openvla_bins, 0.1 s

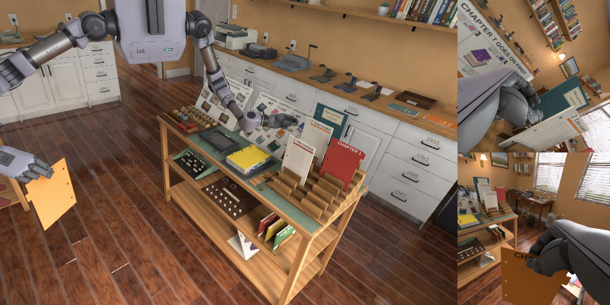R -561 61 820, 24 49 84, 92 16 -36, 0, tips 15 41 124, 21 53 126, 5 53 125, -12 43 56, -28 40 51. L 327 -145 1315, 80 37 -47, -59 36 -72, 13, tips 15 -33 125, 22 -61 126, 5 -61 125, -11 -40 66, -27 -37 59. Base. Camera 867, 8 -82 -56

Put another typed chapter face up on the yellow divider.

128 128 128 128 128 128 0 128 128 128 128 128 128 128 128 128 128 128 128 128 128 128 129 132 127 131 130 128 36 128 128 128 128 128 128 128 128 128 128 128 128 128 128 128 128 128 128
